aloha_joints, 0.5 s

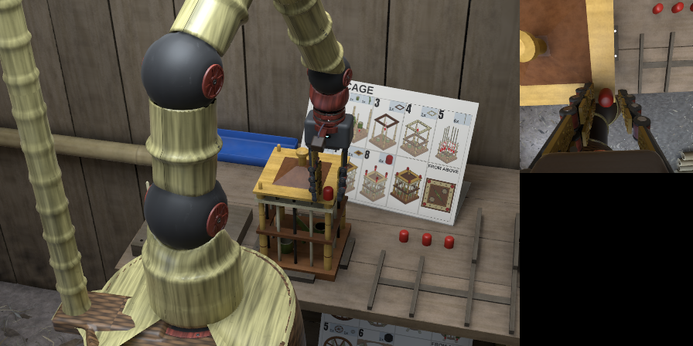R joints 20 7 37 106 0 30 -16, 462 -157 242, 0 0 -100, -7 -100 0, 36. Torso joints 373. Base. Camera -889 -359 1261, 79 20 -58, 22 -97 -4
[0.351, 0.119, 0.650, 1.844, 0.002, 0.530, -0.286, 0.27, 0.373, 0.000, 0.000, 0.000]

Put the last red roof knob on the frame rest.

[0.351, 0.121, 0.648, 1.841, 0.003, 0.533, -0.287, 0.00, 0.373, 0.000, 0.000, 0.000]
